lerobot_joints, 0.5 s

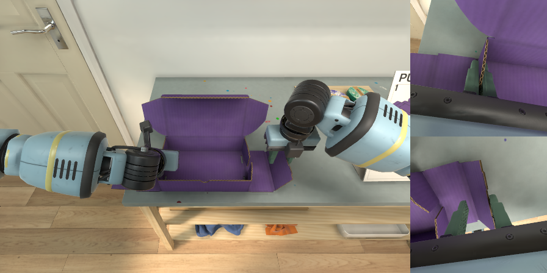R joints 84 39 -65 105 64 -100 58, 495 -209 61, 6 -4 -100, -2 -100 4, 37. L joints 104 33 -112 113 23 -69 98, 539 119 24, 70 -5 -72, -9 -100 -1, 3. Torso joints 423. Base. Head 0 50. Camera 179 -1 528, 65 0 -76, 0 -100 0
{"right_j1.pos": 84.2, "right_j2.pos": 39.5, "right_j3.pos": -65.0, "right_j4.pos": 104.6, "right_j5.pos": 64.3, "right_j6.pos": -100.2, "right_j7.pos": 58.5, "right_grip.pos": 34, "left_j1.pos": 104.4, "left_j2.pos": 33.2, "left_j3.pos": -111.6, "left_j4.pos": 113.1, "left_j5.pos": 22.5, "left_j6.pos": -68.8, "left_j7.pos": 98.4, "left_grip.pos": 2, "t1.pos": 423.1, "forward.pos": 0.0, "left.pos": 0.0, "turn_left.pos": 0.0, "pan.pos": 0.0, "tilt.pos": 49.8}

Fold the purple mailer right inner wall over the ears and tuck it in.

{"right_j1.pos": 82.6, "right_j2.pos": 39.5, "right_j3.pos": -64.9, "right_j4.pos": 104.9, "right_j5.pos": 63.6, "right_j6.pos": -97.3, "right_j7.pos": 58.3, "right_grip.pos": 19, "left_j1.pos": 104.2, "left_j2.pos": 32.8, "left_j3.pos": -111.9, "left_j4.pos": 113.1, "left_j5.pos": 21.9, "left_j6.pos": -68.5, "left_j7.pos": 98.4, "left_grip.pos": 3, "t1.pos": 422.5, "forward.pos": 0.0, "left.pos": 0.2, "turn_left.pos": 0.1, "pan.pos": 0.1, "tilt.pos": 49.8}
